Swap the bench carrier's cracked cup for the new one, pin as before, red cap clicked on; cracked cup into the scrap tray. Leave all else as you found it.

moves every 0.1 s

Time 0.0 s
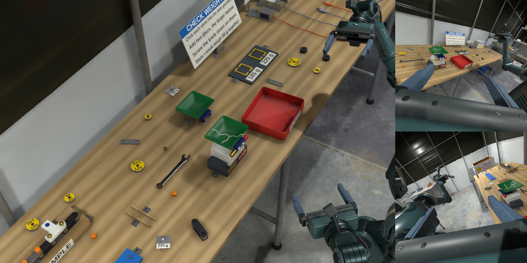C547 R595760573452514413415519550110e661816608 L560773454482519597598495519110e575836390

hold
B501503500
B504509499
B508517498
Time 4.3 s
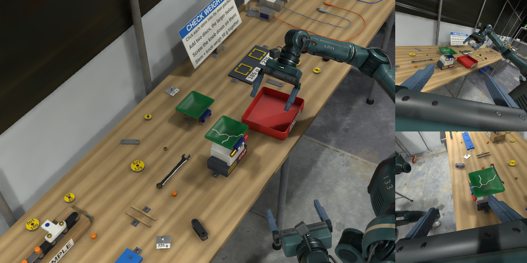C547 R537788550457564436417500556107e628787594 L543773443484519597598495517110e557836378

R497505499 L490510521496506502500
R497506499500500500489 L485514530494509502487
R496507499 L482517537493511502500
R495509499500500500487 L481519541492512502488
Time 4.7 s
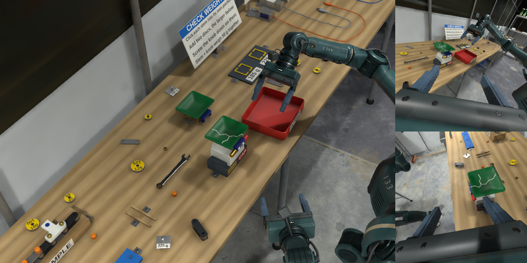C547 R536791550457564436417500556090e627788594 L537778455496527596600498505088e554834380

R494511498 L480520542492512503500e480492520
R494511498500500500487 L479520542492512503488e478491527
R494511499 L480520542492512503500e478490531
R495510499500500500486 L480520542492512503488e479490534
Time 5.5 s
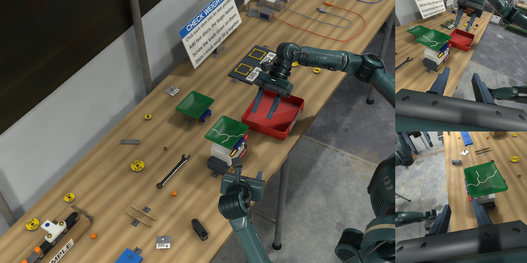C547 R531800548458564436417500555045e624792593 L519796491527550582595502468048e536824407

R495510499 L480519541492512503500
R495510498501500500492 L479519540492512503490
R496509499 L481518537492511503500
R496506499500500500497 L483516532493510503497
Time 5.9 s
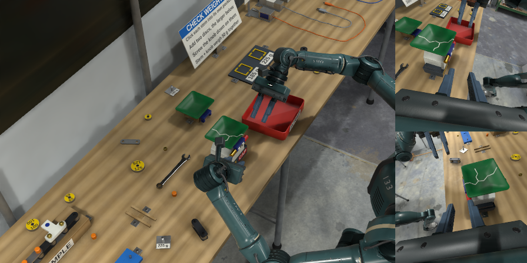C547 R529804548458565437417500555029e623793592 L510804507539560570587501451029e532814425

R497504499 L488511523496507502500
R498503499 L493506515498504501500
L496503507
hold
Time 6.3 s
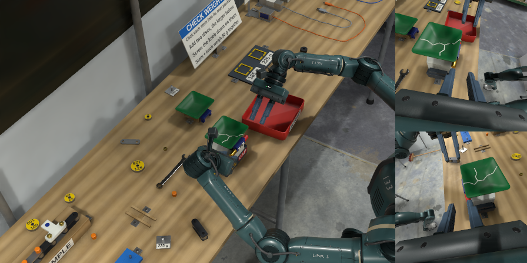C547 R528805548458565436417500555026e622794592 L506807514543564564583500445026e531807434

hold
hold
R498505500 L500504503
R494512499 L500511507499500500500
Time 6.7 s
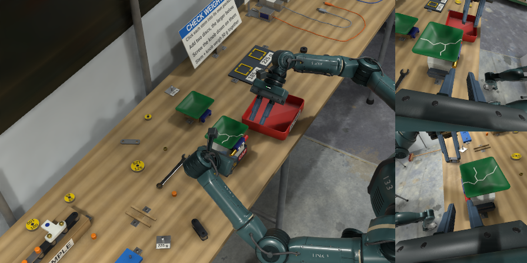C547 R527807548458565436417500555026e622794592 L506809515542564564583500445026e532807434

R488522498500499500500 L500521514499501500500
R484528496 L500527520
R484524491 L504524522
R486516487 L508515521
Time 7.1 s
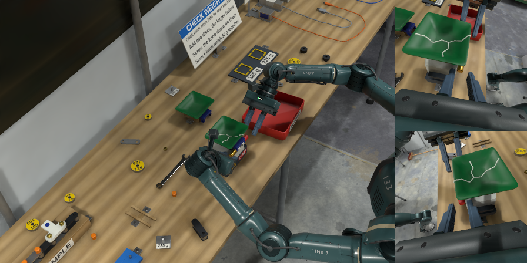C547 R521817545458564436416500554026e618798589 L507818524543564563583500444026e533809439

R489508487 L508507516
R492504490 L507504511
R496501495
hold
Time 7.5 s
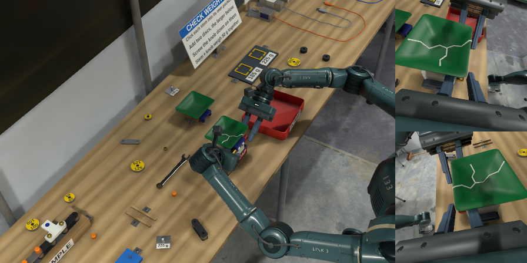C547 R518818541458564436416500555026e614799587 L509820528543564563583500444026e534810442

L500500500
hold
R500500500500500500474 L500500500500501500474
hold
L500500500500500500500
L500500500
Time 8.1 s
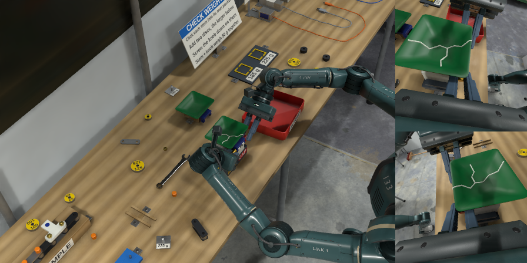C547 R518819541458565436416500555014e614799587 L509820528543564563583500444012e534810442

hold
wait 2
R501500501
R502500503
R504500505
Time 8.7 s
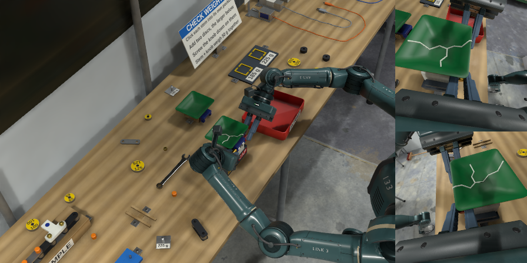C547 R518818541458564436416500555014e615799587 L509820528543564563583500444012e534810442

R505500507
R507500511
R510500515
R509499512
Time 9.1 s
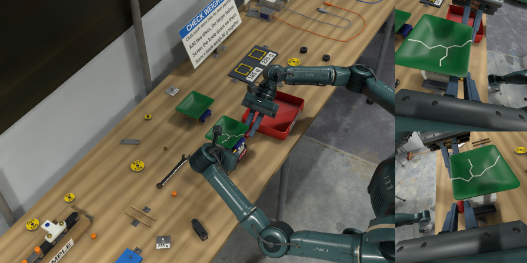C547 R521818546458564436416500555014e617799589 L509820528543564563583500444012e534810442

R507500509
R504500507
hold
R500500500
hold
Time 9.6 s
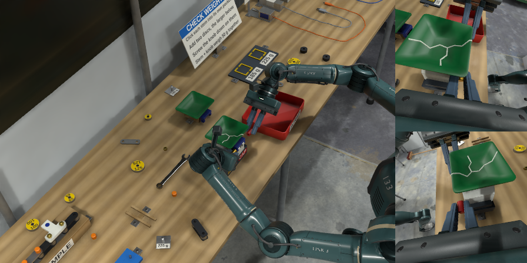C547 R523818548458564436416500555014e619800590 L509820528543564563583500444012e534810442

L500500499
R501500499500502500500 L497500495
R503501497500505500500 L494500490
R506503495500510500500e517497508 L490500484
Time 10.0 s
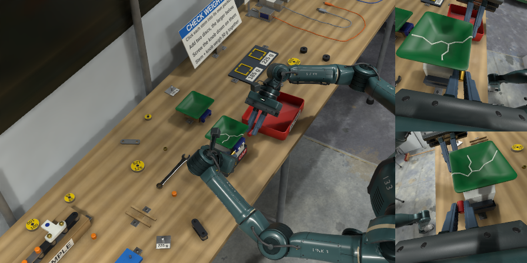C547 R523819547455565438419500559014e621800590 L507820525543564563583500444012e534810441

R509505493500515500500 L487500480e498500492
R511505492500517500500 L485500477
R510506491500518500500 L485500477
R509506491500519500500 L483500474
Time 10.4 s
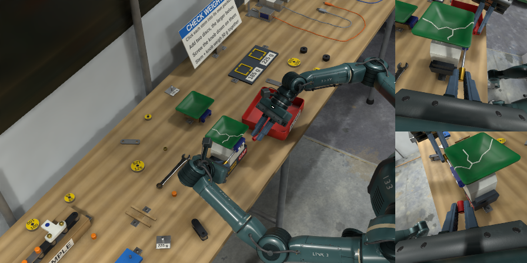C547 R528821543440565453437499578014e630798595 L501820515543564563583500444012e533810437

R507507491500519500500 L483500474
R505508491499519500500 L486499479
R503509491499519500500 L491499487
R502510492500519499500 L495500494
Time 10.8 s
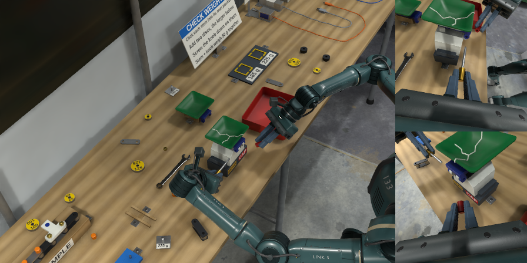C547 R530825539429564471462500592014e633796596 L495820507543564563583500444012e531807433

R501510492500520499500 L499500498
R500510493500520500500
R499510493500519500500
R499510493500519500500
